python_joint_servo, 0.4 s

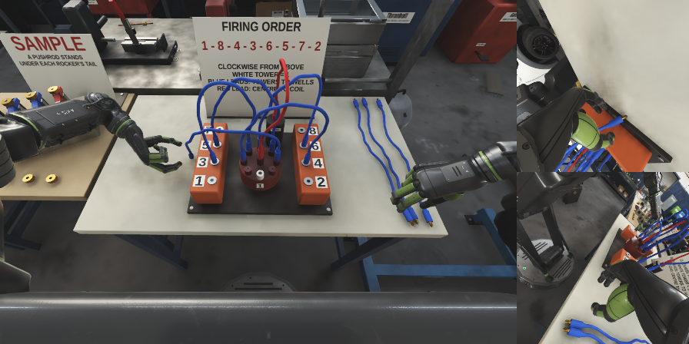R joints 42 96 -58 115 -54 65 96, 295 -354 973, 0 0 -100, -1 100 0, 40, tips 15 19 124, 24 75 126, 6 75 125, -10 40 66, -21 39 60. L joints 78 45 -110 53 -28 89 -42, 489 245 911, 21 -90 -38, 90 3 43, 46, tips 15 -16 124, 24 -77 125, 6 -78 125, -10 -40 66, -21 -39 60. Torso joints 473. Base. Head 0 57. Camera 92 -1 1428, 54 0 -84, 0 -100 0
right.servo_j([0.736, 1.677, -1.008, 2.002, -0.945, 1.137, 1.678])
right.gripper.move(0.040)
right.move_thumb(0.015, 0.019, 0.124)
right.move_index(0.024, 0.075, 0.126)
right.move_middle(0.006, 0.075, 0.125)
right.move_ring(-0.010, 0.040, 0.066)
right.move_little(-0.021, 0.039, 0.060)
left.servo_j([1.369, 0.778, -1.927, 0.919, -0.487, 1.561, -0.733])
left.gripper.move(0.046)
left.move_thumb(0.015, -0.016, 0.124)
left.move_index(0.024, -0.077, 0.125)
left.move_middle(0.006, -0.078, 0.125)
left.move_ring(-0.010, -0.040, 0.066)
left.move_little(-0.021, -0.039, 0.060)
torso.move(0.473)
base.move(0.000, 0.000, 0.000)
head.move(0.000, 0.999)

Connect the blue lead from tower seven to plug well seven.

right.servo_j([0.736, 1.676, -1.008, 2.001, -0.945, 1.137, 1.678])
right.move_thumb(0.015, 0.018, 0.124)
right.move_middle(0.006, 0.074, 0.125)
left.servo_j([1.360, 0.756, -1.925, 0.924, -0.492, 1.534, -0.718])
left.gripper.move(0.038)
left.move_thumb(0.015, -0.021, 0.124)
left.move_index(0.024, -0.072, 0.125)
left.move_middle(0.006, -0.074, 0.125)
